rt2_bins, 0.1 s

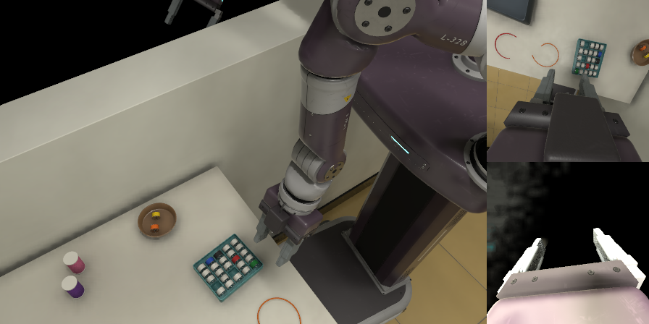R 305 -543 213, 64 23 -73, 62 -71 32, 94. L 374 78 167, 33 9 -94, 26 -97 -1, 50. Camera 563 338 856, -26 -54 -80, -90 43 1

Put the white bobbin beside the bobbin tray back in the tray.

1 128 128 128 128 128 128 0 128 128 128 128 128 128 120
